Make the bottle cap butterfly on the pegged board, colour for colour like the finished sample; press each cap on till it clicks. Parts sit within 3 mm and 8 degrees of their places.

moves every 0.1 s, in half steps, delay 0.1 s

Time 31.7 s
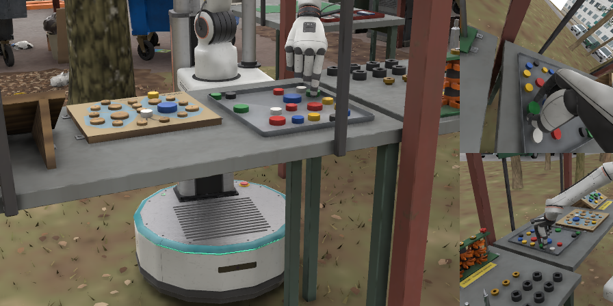C521 R555611679500600500486500401019t521539676i522595678m509562598r486557588l470557579e494500782

R457446490500512500500m500500496r500501496l500501497
R429454484500514500500t500507498m500500496r500501496l500501497
R412470478500516500500m500500496r499501496l500501497
R402482476500516500500m500500496r499501496l500501497
R400488475500514500500
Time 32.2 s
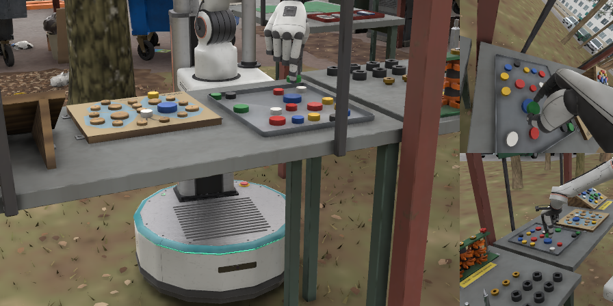C521 R536601674501600500473500404019t521539676i522595678m510562592r486558582l470558574e488499788

R400494475500514502500i501493498m500502498r500502498l500501498
R400496475500516502500
R402500476500516502500
R400500475500514502500
R400500477498514502500
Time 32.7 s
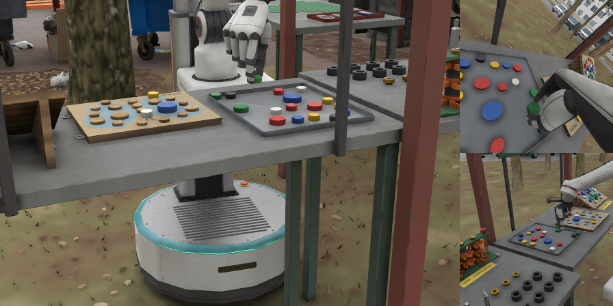C521 R509600667501600501460501408020t521539676i522595678m510564590r486560580l469560572e485499790

R400498475498516504500
R402498476500516502500m500500499r499501499
R400500475500516502500
R400500475498514504500
R402500476498514504500
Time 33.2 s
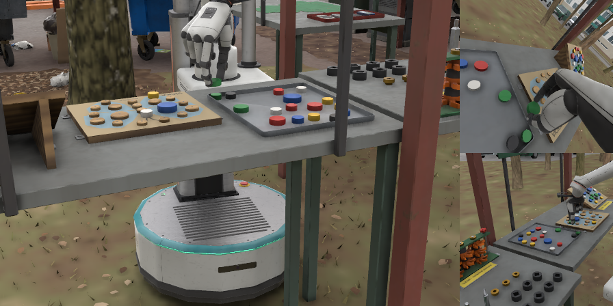C521 R482600660501600500448501415020t521539676i522595678m510564589r485561579l469560572e485499787

R402498476500516502500
R400500475500516502500
R400500475498516502500
R402500476498514504500
R400500475500514504500
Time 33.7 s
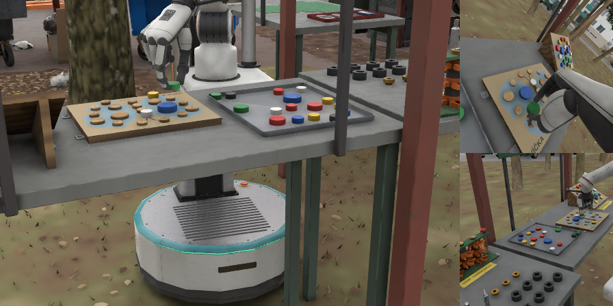C521 R454600653501600500436501423020t521539676i522595678m510564589r485561579l469560572e482500778

R402502476500516502500
R404504476498516502500
R404508476498516504500
R419512481500514504500
R435518484500514502500
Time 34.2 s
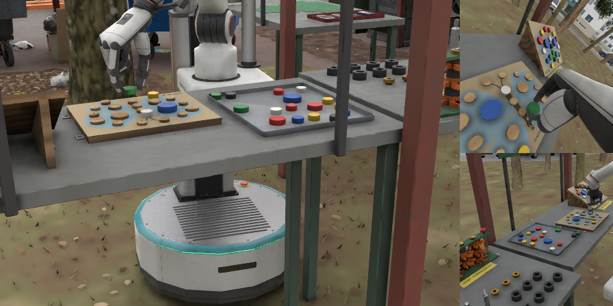C521 R428602647501600501426501433020t521539676i522595678m510564589r485561579l469560572e476503766

R459520490498514502500
R482522494498512504500
R496514498498508504500
R502508500500504502500
hold
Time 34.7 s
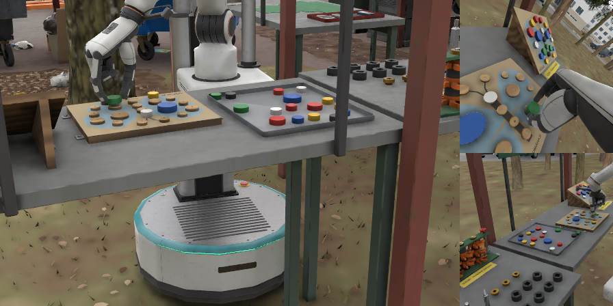C521 R423607645500600500420500440020t521539676i522595678m510564589r485561579l469560572e474505762

hold
hold
R500502500
R502506500
R502510500
R502514500t500505499i500495499
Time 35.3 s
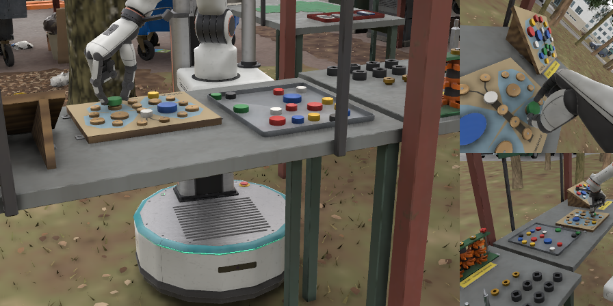C521 R423608645500600500420500440020t521539676i522595678m510564589r485561579l469560572e474506761

R500512502t500502500i500498500
R500508502t500499500i500501500
Rt500499500
R500498502t500498500i500502500
R502488502500498500500t500498500i500503500
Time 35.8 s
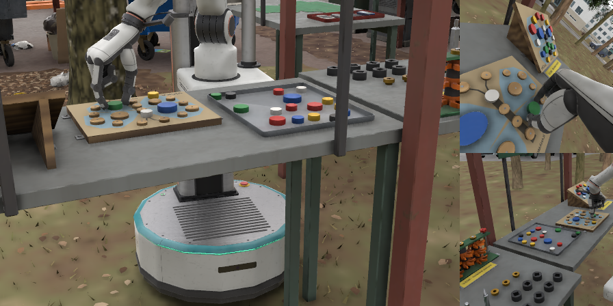C521 R423611645500600500420500440022t521537676i521597678m510564589r485561579l469560572e474506760

R506476503500494500500t500497500
R522466504500488500500t500497500m500499505r500498503l500499502
R544464504500482500500t500497500i500502500m500498510r500497509l501497507
R574470504500478500500m499497511r501499507l500498505
R594482506500478500500m499500509r500499504l502497505
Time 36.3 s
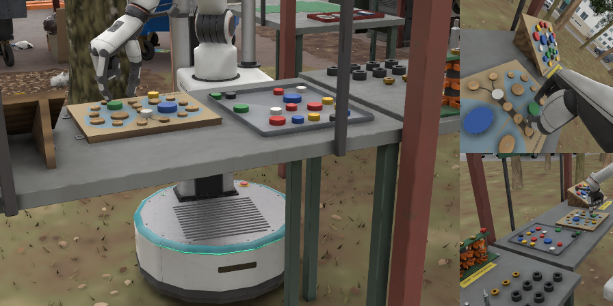C521 R430604645500600500427500431027t521533676i521600678m510562597r486558586l469557577e477503766

R602490505500478498500m499501506r500500503l501498504
R604496505500476498500m500500503l501498504
R602500505500478498500m500500503r500500503
R604500505500478498500r500500503l501500502
R604498505500478498500r500500503
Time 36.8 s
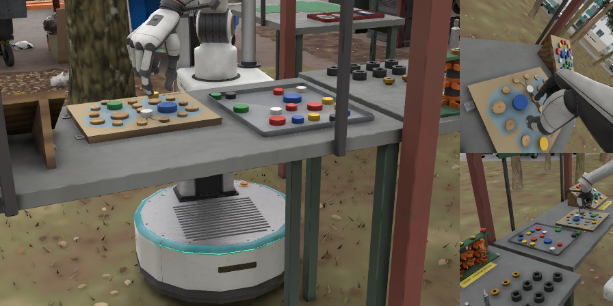C521 R458602646499600500443499418028t521532676i522602678m509561605r486558591l470554582e482501773

R602498505500478498500r500500503l500501502
R602498505500478496500
R602500505500478496500
R604502505500478498500
R602504505500476498500
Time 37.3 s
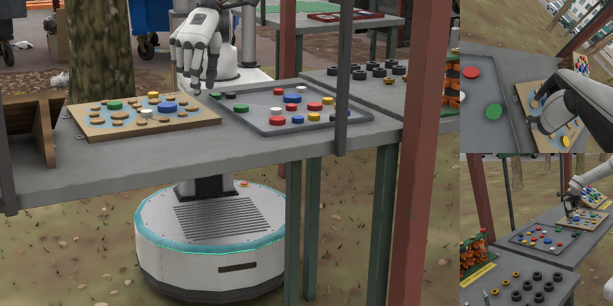C521 R486602647499600500462499408028t521532676i522602678m509561605r486558594l470555585e486500776

R586510505500476498500
R568516504500478496500
R540520501500484496500
R518522502500488498500
R504516502500492498500
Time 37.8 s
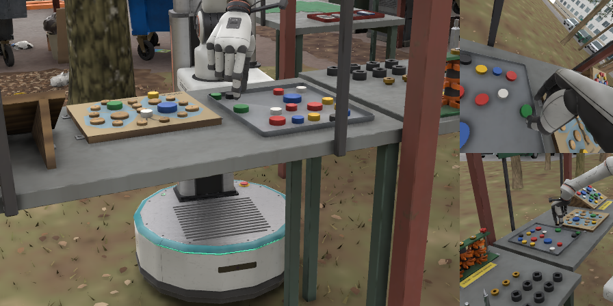C521 R505606648499600500480500402028t521532676i522602678m509561605r486558594l470555585e488501774

R500506502
hold
hold
hold
hold
R498510502
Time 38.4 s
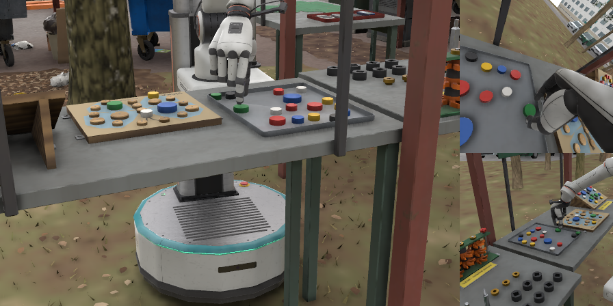C521 R505608648500600500483500402028t521532676i522602678m509561605r486558594l470555585e488501774

R498522502
R500526502
R500522500t501502500i500497500
R500516502t501504500i500495500
R498508502
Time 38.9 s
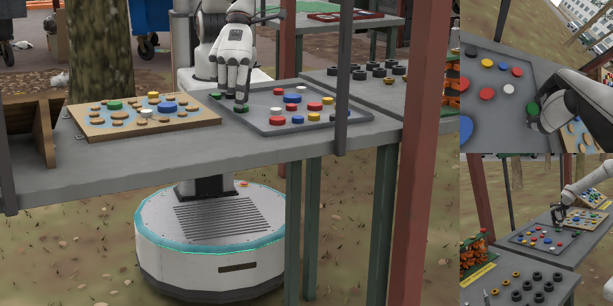C521 R505613648500600500483500402026t521533676i522600678m509561605r486558594l470555585e488502771

R498502502t500503500i500495500
Rt500503500i500495500
Ri500495500
Rt500499500i500499499
Rt500503499i500496498m500500498r500500498l501500499
